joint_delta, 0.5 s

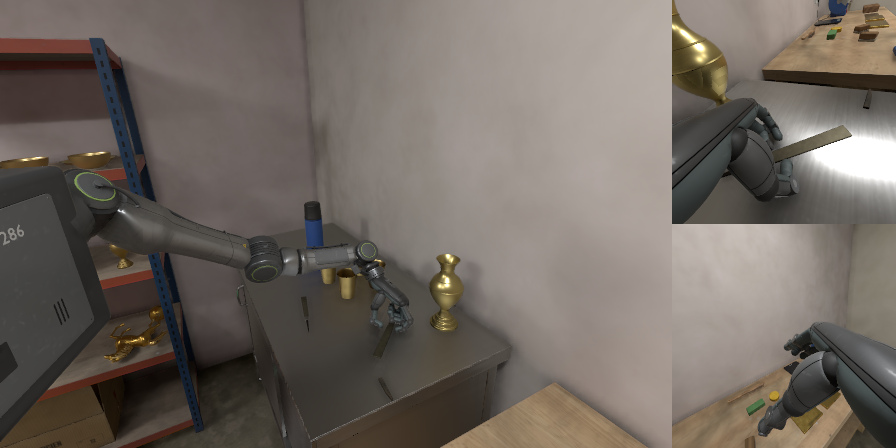R joints 20 90 132 46 -58 106, 607 -425 501, 61 44 -66, 76 -57 33, 114, tips 18 -13 147, 25 124 148, 5 125 149, -15 125 145, -33 123 122. L joints 41 33 38 72 -75 -45, 732 417 3, -21 -35 -91, -86 50 1, 21, tips 20 -29 128, 20 -83 129, 8 -52 88, -12 -48 78, -26 -47 71. Torso joints 874. Camera 527 -390 653, 7 94 -34, 99 -10 -5

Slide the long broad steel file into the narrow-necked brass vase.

R501499500500499499500 L504498482501506486501t500501500i500500500m499500499r500500500l500500500
